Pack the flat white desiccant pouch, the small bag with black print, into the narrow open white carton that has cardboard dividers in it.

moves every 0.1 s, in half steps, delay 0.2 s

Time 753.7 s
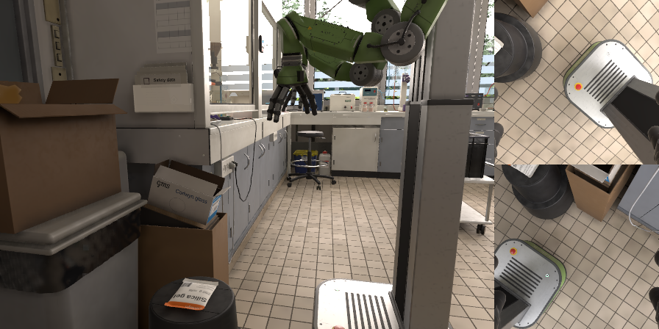C510 R541506602470593479463509593126t518426647i518574647m482574647r482426647e610477565 L534512511505599516587488547126t518574647i518426647m482426647r482574647e597469464

hold
R502500500 L494498498498508502500
L484496497494522504500
L474494494492538508500
L465492492488550509500
L459490490487558509500
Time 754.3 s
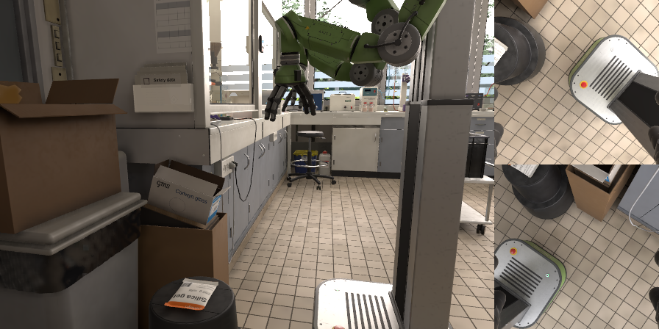C510 R541506602470593479463509593126t518426647i518574647m482574647r482426647e610477564 L532512510504599513592491538126t518574647i518426647m482426647r482574647e595469465

L457490491487560509500
Re500502500 L459490490487560509500e467486518
Re500504500 L459490490484558507500e469476518
L461490490484558503500
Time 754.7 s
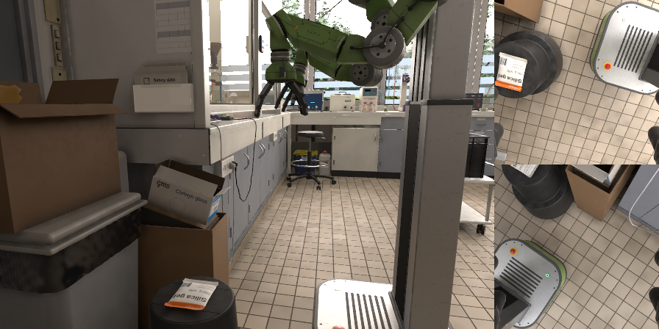C510 R541506602470593479463509593126t518426647i518574647m482574647r482426647e610477564 L524510508502600505600498504126t518574647i518426647m482426647r482574647e588470469

L461490490484558501500
R500498498 L459490490484560501500
L457490493484560499500
L459490490484558497500
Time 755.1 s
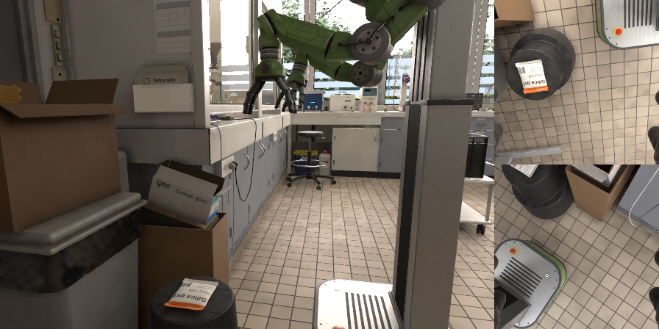C510 R541506602470593479463509593126t518426647i518574647m482574647r482426647e610477565 L515508506499600492590498457126t518574647i518426647m482426647r482574647e581467473

L459490490482558497500
L459490490482558495500
L461490490482558493500
L461490490481556491500
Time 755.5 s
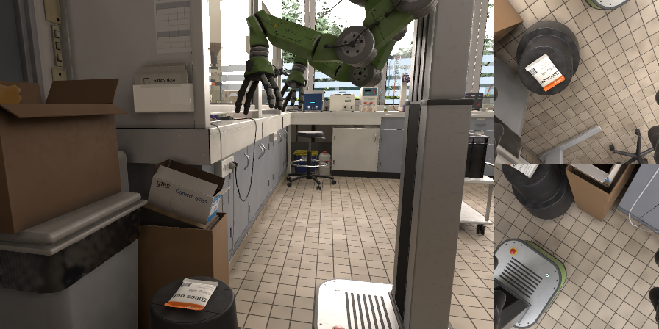C510 R541506602470593479463509593126t518426647i518574647m482574647r482426647e610477565 L505507504496598481564488424126t518574647i518426647m482426647r482574647e573467478

L459490490481556489500
L459490490481556487500
L461490490481556487500
L461490490481556485500
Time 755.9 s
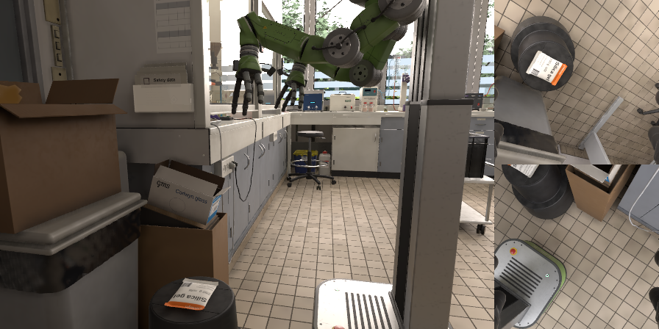C510 R541506602470593479463509593126t518426647i518574647m482574647r482426647e610477565 L497505502494595470528473408126t518574647i518426647m482426647r482574647e565468483

L461490490481554483500
L459490490479554481500
L459490490479554481500
L459490490479554479500
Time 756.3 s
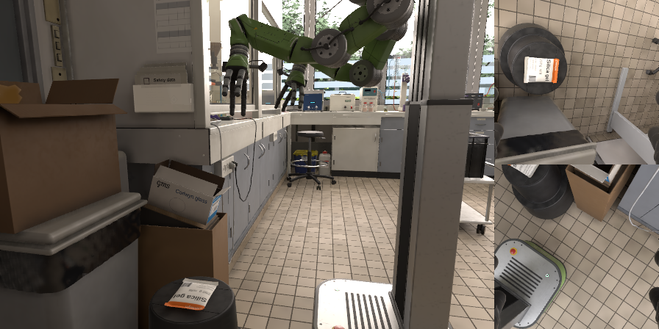C510 R541506602470593479463509593126t518426647i518574647m482574647r482426647e610477565 L488503500492591460487460409126t518574647i518426647m482426647r482574647e558467487

L461490490479552477500
L461490490478552475500
L461490490478552475500
L461490490478550473500
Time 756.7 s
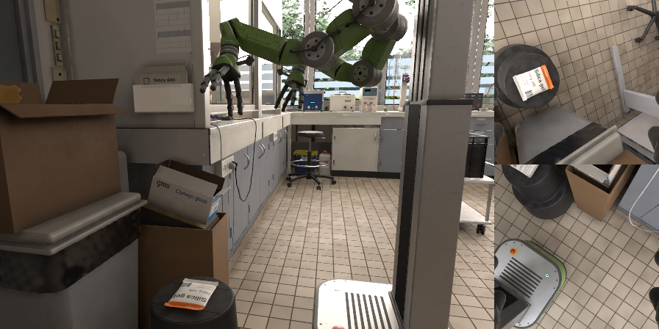C510 R541506602470593479463509593126t518426647i518574647m482574647r482426647e610477565 L479501497489586450448453429126t518574647i518426647m482426647r482574647e551468491

L461490490478548473500
L459490490476548471500
L459490490476548469500
L461490490476546467500
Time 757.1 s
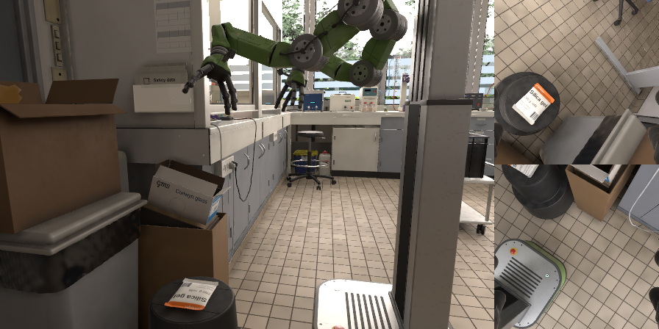C510 R541506602470593479463509593126t518426647i518574647m482574647r482426647e610477565 L470499495487580441419458460126t518574647i518426647m482426647r482574647e544469494

L461490490476546467500
L461492490476544465500
L461492490476544463500
L465492490480538467500
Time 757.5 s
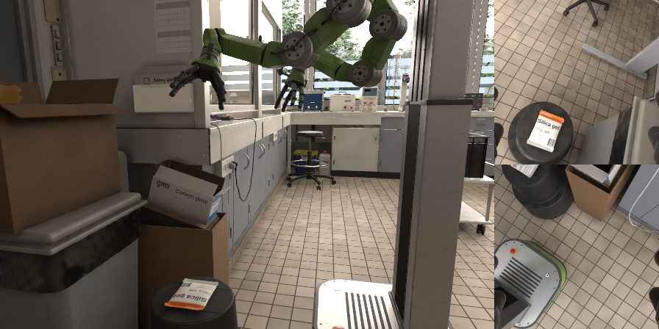C510 R541506602470593479463509593126t518426647i518574647m482574647r482426647e610477564 L461497493485572433403476496126t518574647i518426647m482426647r482574647e538466498

L474494494484528475500
L486496495489518487500
L496496498496508494500
hold
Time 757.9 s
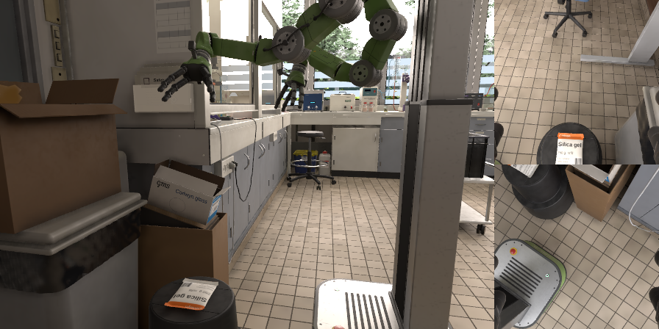C510 R541506602470593479463509593126t518426647i518574647m482574647r482426647e610477564 L454496492484566427402499521126t518574647i518426647m482426647r482574647e532462500

L502498498
hold
hold
R502500500 L502500500
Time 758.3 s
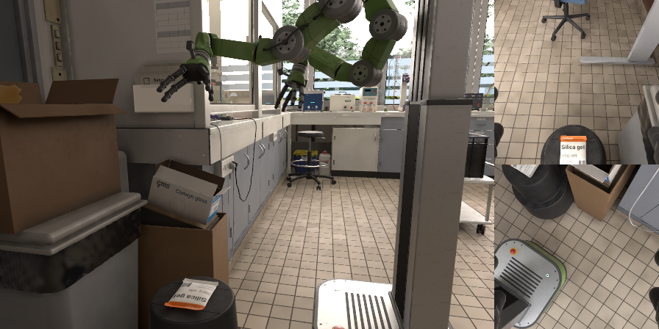C510 R541506602470593479463509593126t518426647i518574647m482574647r482426647e610477564 L454496491483566426403500523126t518574647i518426647m482426647r482574647e532462500

R502506500e498506502 L502504500e500506500
R502512498e498514502 L502512498e500514500
R502518498e498522502 L502520498e500522500
R502524498e498528502 L502526498e500526500
R502532498e498534502 L502532498e500532500
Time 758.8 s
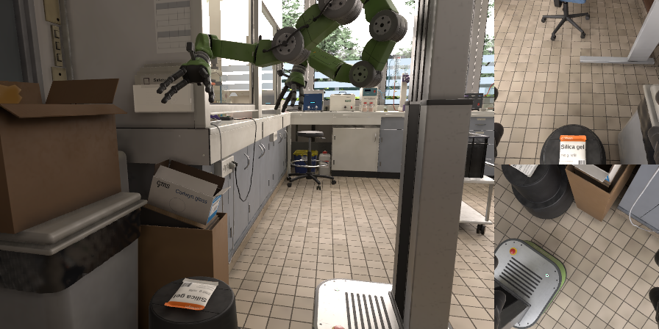C510 R541507602470593479463509593126t518426647i518574647m482574647r482426647e610478564 L454497491483566427403500523126t518574647i518426647m482426647r482574647e532463500

R502540498e498540502 L502538498e500538500
R502546500e500544500 L502544498e500542500
R502550500e500548500 L502550500e500544500
R502552498e500550500 L502552500e500546500
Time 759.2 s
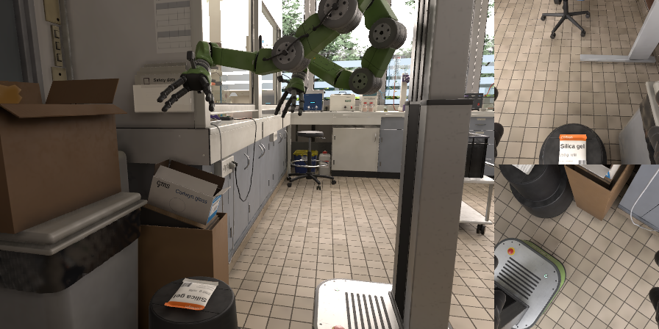C510 R541513602470593479463509593126t518426647i518574647m482574647r482426647e610485564 L454503491483566427403500523126t518574647i518426647m482426647r482574647e532470500

R502552498e500550500 L502552500e500546500
R502546498e498546502 L502546498e500546500
R502544500e498546502 L502544498e500546500
R502546500e498548502 L502546498e500546500
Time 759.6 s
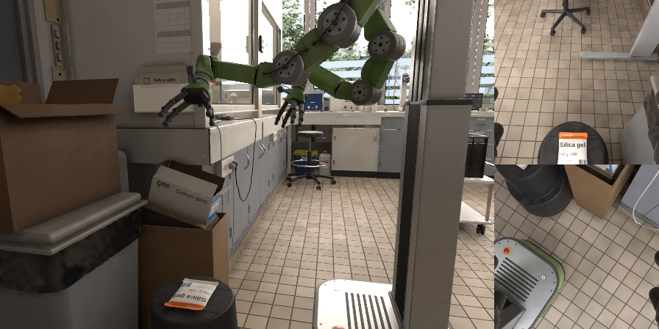C510 R541525602470593479463509593126t518426647i518574647m482574647r482426647e610495564 L454515492483566426403500523126t518574647i518426647m482426647r482574647e532479500

R502546498e498548502 L502546498e500546500
R500544498e498546502 L502546498e500546500
R500544498e498546502 L502546500e500544500
R502542498e498544502 L502542500e500544500
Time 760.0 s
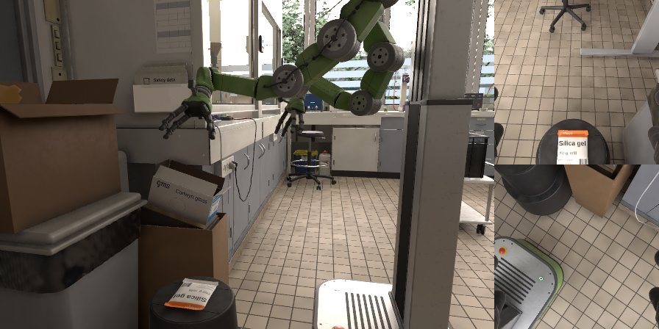C510 R541535602470593479463509593126t518426647i518574647m482574647r482426647e610505564 L454525491483566427403500523126t518574647i518426647m482426647r482574647e532489500

R502542500e498546502 L502542500e500544500
R502546500e498546500 L502544498e500544500
R502544498e500546500 L502544498e500544500
R502544498e500546500 L502546498e500544500
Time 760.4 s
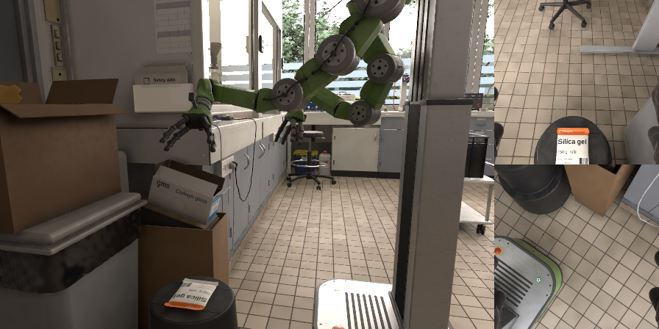C510 R541544602470593479463509593126t518426647i518574647m482574647r482426647e610515564 L454534492483566427403500523126t518574647i518426647m482426647r482574647e532499500

R502542498e498546502 L502544498e500544500
R500542500e498544502 L502542498e500544500
R500544500e498544502 L502542500e500544500
R502544498e500544500 L502542500e500544500
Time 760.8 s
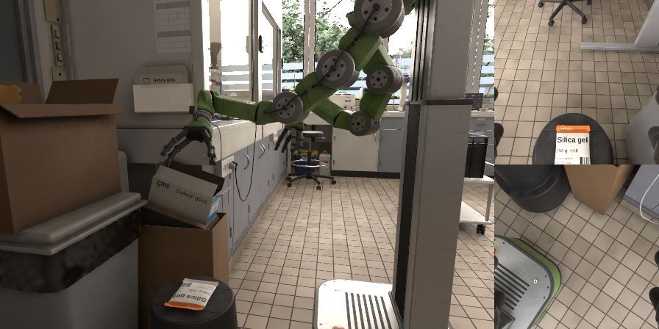C510 R541554602470593479463509593126t518426647i518574647m482574647r482426647e610524564 L454544491483566427403500523126t518574647i518426647m482426647r482574647e532508500

R502544498e500546500 L502544500e500544500
R502542500e498546502 L502542498e500544500
R502544500e498546502 L502544498e500544500
R502542500e498544502 L500542498e498542500
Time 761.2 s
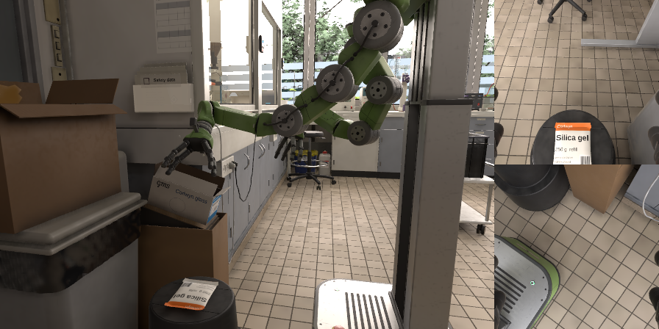C510 R541563602470593479463509593126t518426647i518574647m482574647r482426647e610533564 L454553491483566427403500523126t518574647i518426647m482426647r482574647e532518500

R502544498e500544500 L500544500e498542500
R500544498e500546500 L502544500e500544500
R500544498e498546502 L502546500e500544500
R502542500e498546502 L502544498e500544500
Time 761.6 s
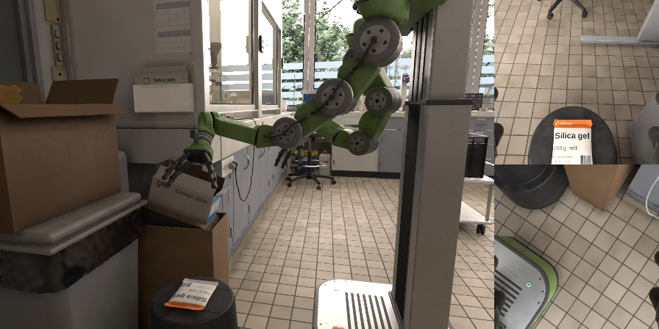C510 R541573602470593479463509593126t518426647i518574647m482574647r482426647e610543564 L454562491483566427403500523126t518574647i518426647m482426647r482574647e532527500

R502542500e500544500 L502542498e500544500
R502542500e500544500 L502540498e500544500
R502542498e500544500 L502542500e500542500
R500542498e500544500 L500542500e500542500
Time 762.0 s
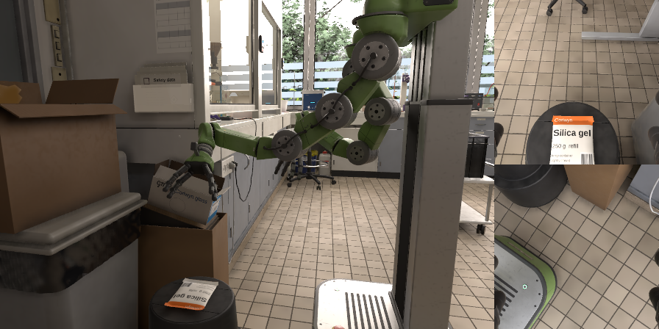C510 R541582602470593479463509593126t518426647i518574647m482574647r482426647e610552564 L454572491483566427403500523126t518574647i518426647m482426647r482574647e532536500

R500542498e498544502 L502542500e500542500
R502544500e498544502 L502542498e500542500
R502542500e500542500 L502542498e500542500
R502540500e500542500 L500542498e500542500
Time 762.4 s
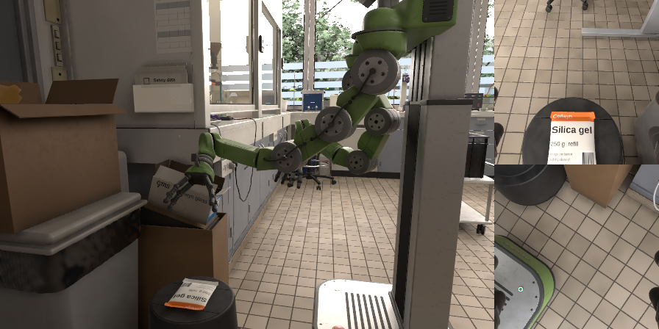C510 R541591602470593479463509593126t518426647i518574647m482574647r482426647e610561564 L454581491483566427403500523126t518574647i518426647m482426647r482574647e532545500

R500538498e498544502 L500540500e500542500
R500536498e498542502 L502536500e500542500
R502532498e498540502 L502530500e500542500
R502526500e498532502 L502524498e500532500
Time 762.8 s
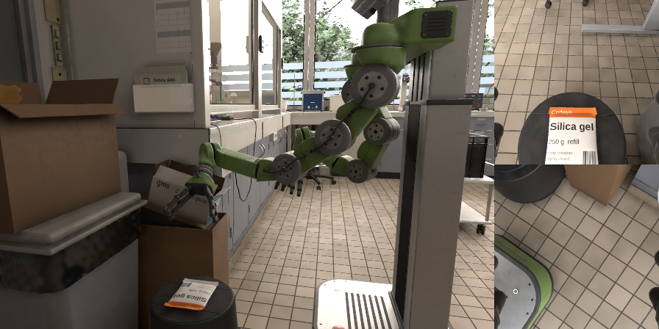C510 R541600602470593479463509593126t518426647i518574647m482574647r482426647e610570564 L454590491483566427403500523126t518574647i518426647m482426647r482574647e532554500

R502518500e498522502 L500516498e500520500
R500510500 L500510498e500510500
hold
hold
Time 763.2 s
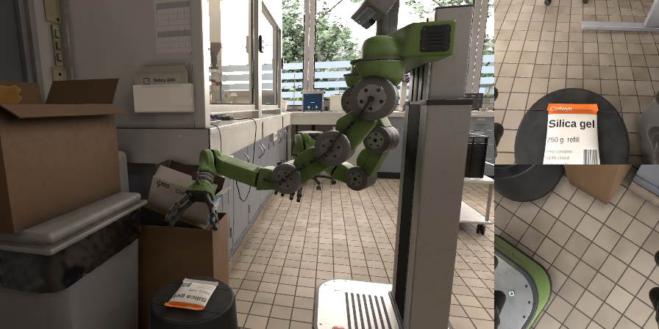C510 R541605602470593479463509593126t518426647i518574647m482574647r482426647e610577565 L454595491483566427403500523126t518574647i518426647m482426647r482574647e532561500

L502500500
R502504498 L502506500
R502516498e500516500 L502516500e500516500
R502534500e500534500 L502532498e500534500
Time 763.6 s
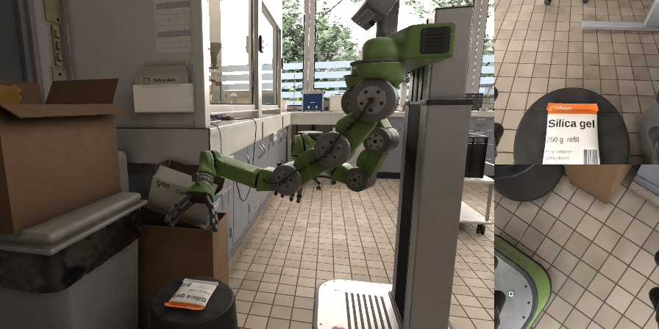C510 R541606602470593479463509593126t518426647i518574647m482574647r482426647e610577565 L454596491483566427403500523126t518574647i518426647m482426647r482574647e532562500

R502548500e500546500 L502548498e500544500
R500550500e500546500 L500550500e500542500
R500548500e500544500 L500546500e500542500
R502544500e500544500 L502544500e500542500
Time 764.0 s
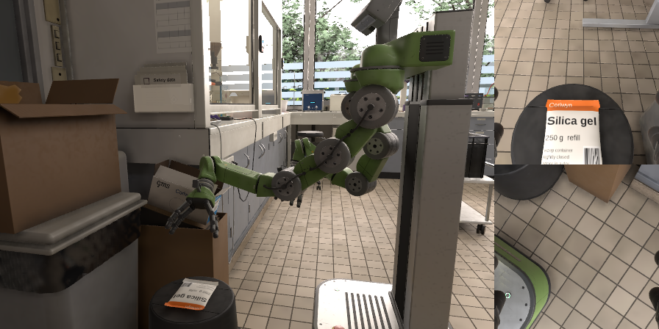C510 R541612602470593479463509593126t518426647i518574647m482574647r482426647e610583564 L454602491483566427403500523126t518574647i518426647m482426647r482574647e532567500

R502540498e500544500 L502542500e500542500
R500538498e500542500 L502540500e500542500
R500540498e498542502 L500538500e500542500
R502532500e498540502 L500530498e500540500
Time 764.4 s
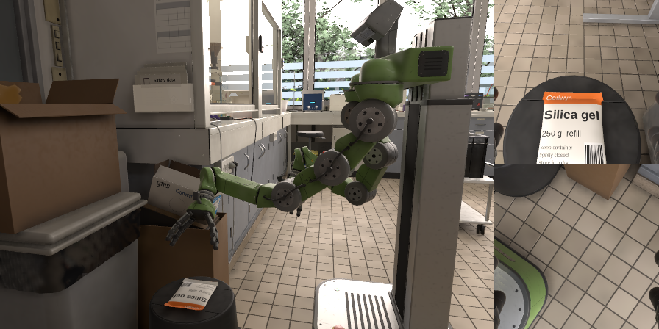C510 R541622602470593479463509593126t518426647i518574647m482574647r482426647e610592564 L454612491483566426403500523126t518574647i518426647m482426647r482574647e532576500

R502516500e498526502 L500516498e500528500
Le500510500
hold
L502500500
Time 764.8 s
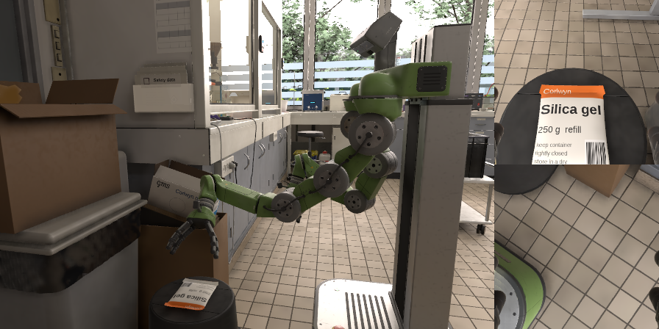C510 R541628602470593479464509593126t518426647i518574647m482574647r482426647e610600564 L454618491483566427403500523126t518574647i518426647m482426647r482574647e532584500

hold
L502502500
L502520500
L504544504
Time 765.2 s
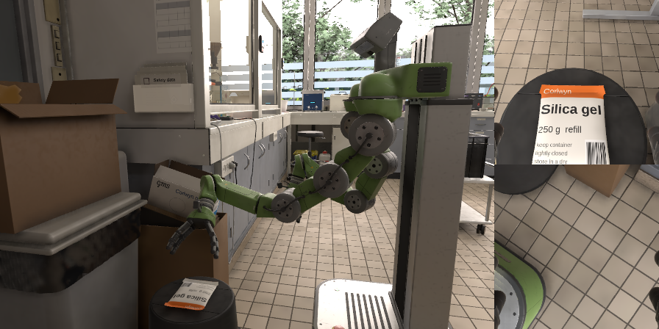C510 R541628602470593479463509593126t518426647i518574647m482574647r482426647e610599565 L454618491483566427403500523126t518574647i518426647m482426647r482574647e532584500

L506568506
L508586508
L508584508500500502500
L506568506
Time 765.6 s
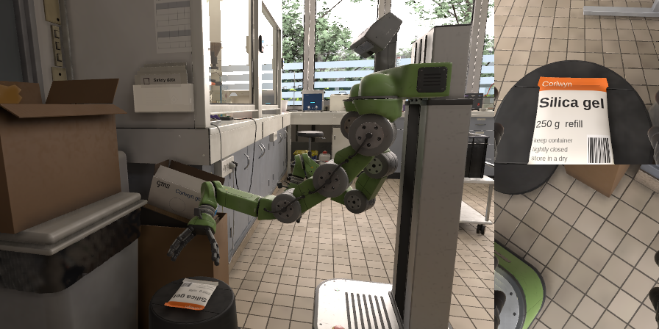C510 R541628602470593479463509593126t518426647i518574647m482574647r482426647e610600565 L454626492483565426403500523126t518574647i518426647m482426647r482574647e532585501

L504550504
L502538502502500500500
L502526500
L500518500
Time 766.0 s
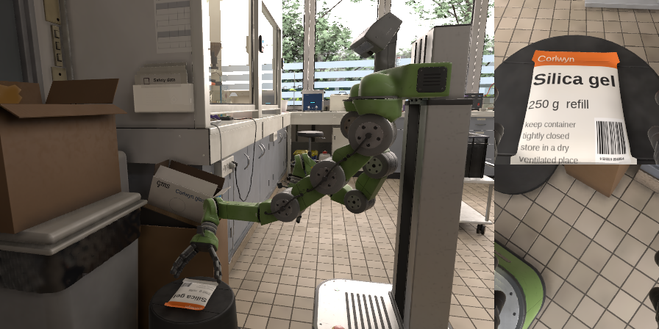C510 R541628602470593479463509593126t518426647i518574647m482574647r482426647e610600565 L456640493483565426403500522126t518574647i518426647m482426647r482574647e531584502

hold
L500502500
hold
hold
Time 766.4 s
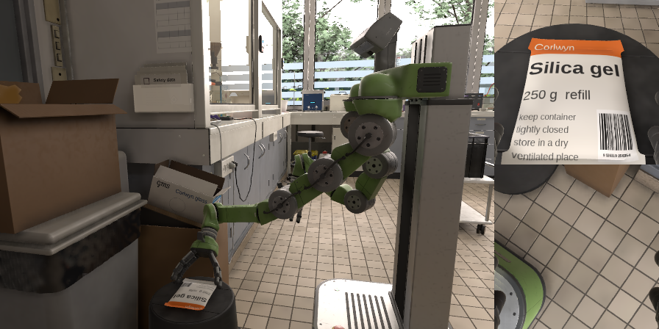C510 R541628602470593479463509593126t518426647i518574647m482574647r482426647e610600565 L456646494483565426402500522126t518574647i518426647m482426647r482574647e530582503

hold
hold
hold
L502498498
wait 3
L502500500t500495500i500505500m500505500r500495500
